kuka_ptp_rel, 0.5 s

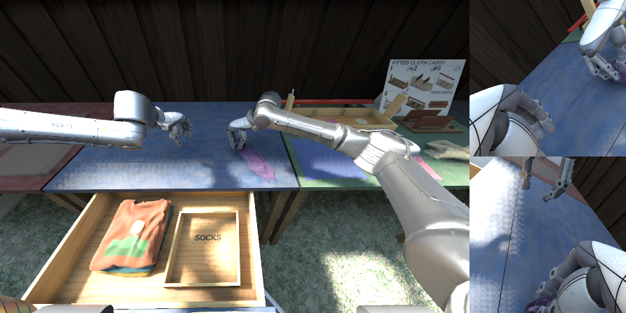R joints 67 40 -60 101 75 -59 7, 659 -4 842, -4 3 -100, 43 90 1, 8, tips 16 33 136, 26 56 136, 7 58 138, -11 52 131. L joints 87 76 -96 129 44 -45 74, 622 202 908, 10 -4 -99, -93 36 -10, 35, tips 14 -25 135, 25 -76 136, 6 -76 135, -12 -77 132. Torso joints 600. Base. Head 0 45. Camera 137 1 1301, 70 0 -71, 0 -100 0

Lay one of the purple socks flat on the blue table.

R: PTP_REL {A1 -13.89, A2 4.05, A3 6.07, A4 10.29, A5 -18.21, A6 14.17, A7 10.18}
R: GRIP(0.0)
R: SET_thumb({thumb_x 1.5, thumb_y 16.2, thumb_z -5.8})
R: SET_index({index_x -1.9, index_y -6.7, index_z -2.6})
R: SET_middle({middle_x 0.5, middle_y -0.7, middle_z -3.1})
L: GRIP(35.2)
